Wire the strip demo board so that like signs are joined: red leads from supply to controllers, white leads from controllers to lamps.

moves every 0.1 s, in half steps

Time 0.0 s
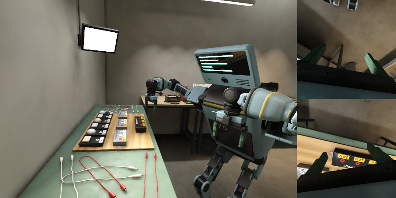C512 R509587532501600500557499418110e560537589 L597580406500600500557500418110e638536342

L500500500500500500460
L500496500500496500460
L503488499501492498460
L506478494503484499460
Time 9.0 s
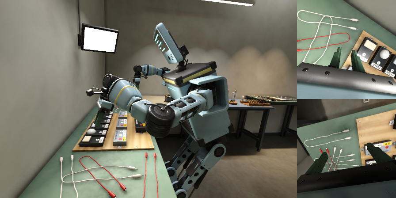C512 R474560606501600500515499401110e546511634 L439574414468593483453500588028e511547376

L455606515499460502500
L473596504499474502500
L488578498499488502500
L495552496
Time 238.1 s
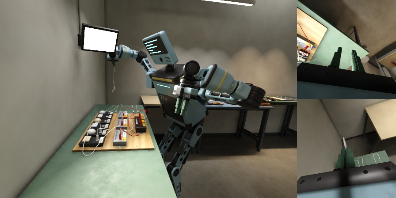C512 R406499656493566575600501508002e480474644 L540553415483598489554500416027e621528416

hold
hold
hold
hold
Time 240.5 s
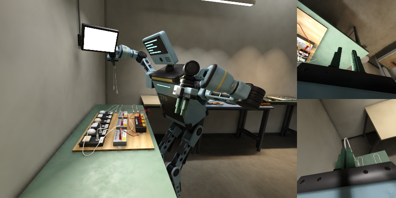C512 R406499656493566575600501508002e480474644 L540553415483598489554500416027e621528416

hold
hold
hold
hold
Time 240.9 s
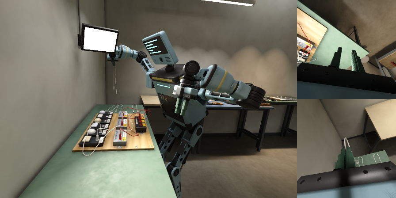C512 R406499656493566575600501508002e480474644 L540553415483598489554500416027e621528416

hold
hold
hold
hold
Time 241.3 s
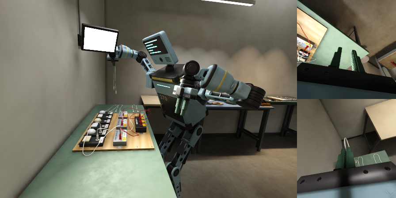C512 R406499656493566575600501508002e480474644 L540553415483598489554500416027e621528416

hold
hold
hold
hold
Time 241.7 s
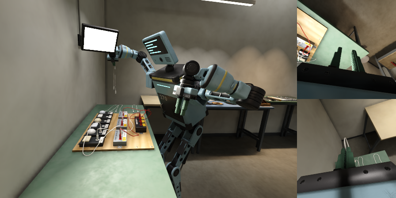C512 R406499656493566575600501508002e480474644 L540553415483598489554500416027e621528416

hold
hold
hold
hold
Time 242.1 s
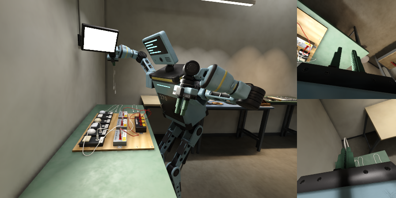C512 R406499656493566575600501508002e480474644 L540553415483598489554500416027e621528416

hold
hold
hold
hold
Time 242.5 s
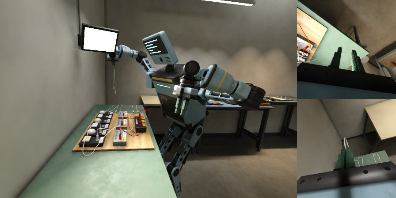C512 R406499656493566575600501508002e480474644 L540553415483598489554500416027e621528416

hold
hold
hold
hold
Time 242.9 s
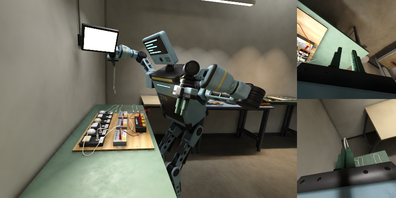C512 R406499656493566575600501508002e480474644 L540553415483598489554500416027e621528416

hold
hold
hold
hold
hold
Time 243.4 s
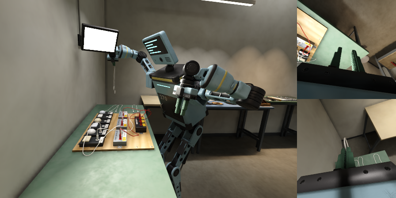C512 R406499656493566575600501508002e480474644 L540553415483598489554500416027e621528416

hold
hold
R498500499
R487506496
R473514493
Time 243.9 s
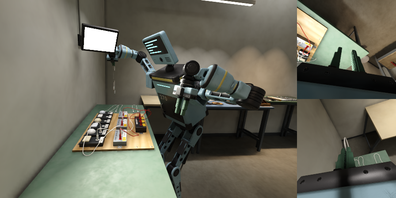C512 R404499655493566575600501508002e479474644 L540553415483598489554500416027e621528416

R457522489501500498500
R446526485
R440530485
R438532484
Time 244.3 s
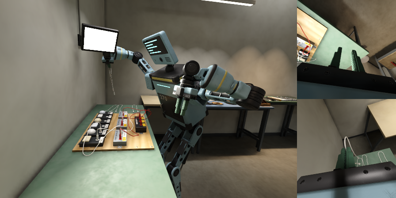C512 R394504653494566575600499508002e470477637 L540553415483598489554500416027e621528416

R436532484
R436532484
R436532484
R438532482
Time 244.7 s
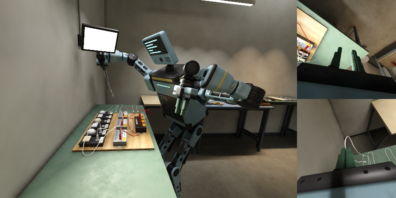C512 R379512649494566575600500508002e458482626 L540553415483598489554500416027e621528416

R448536485497498501500
R466544489496498501500
R501558496494500500500
R536570505492500499500
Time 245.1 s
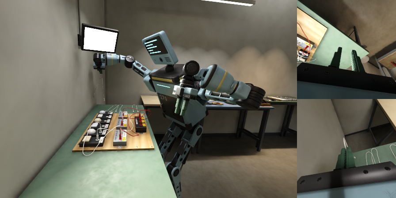C512 R375523647494568573600500508002e453488622 L540553415483598489554500416027e621528416

R563580512490500499500
R580586513488500498500
R589592516486502498500e554516599
R594596515486502498500e555530597
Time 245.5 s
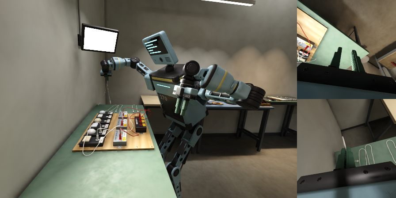C512 R392542650494574566600500509002e463489643 L540553415483598489554500416027e621528416

R594596515486502498500e554546595
R594596515486502498500e554554587
R592596515486500498500e556548575
R590594514488500498500e556530556
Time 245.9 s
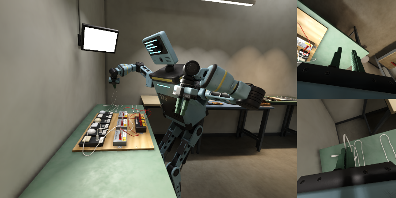C512 R410561652494580559600500509002e475499662 L540553416483598489554500416027e621528416

R590594514488500498500e556500535
R593598513486502498500e552484521
R594596515486502498500
R592596515486500498500
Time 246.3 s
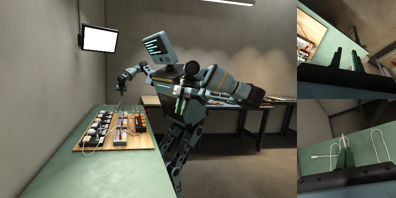C512 R432584655495586550600500508002e486497667 L540553415483598489554500416027e621528416

R590596514488500498500
R588592513488500498500
R582584514490500499500
R570572512492500498500
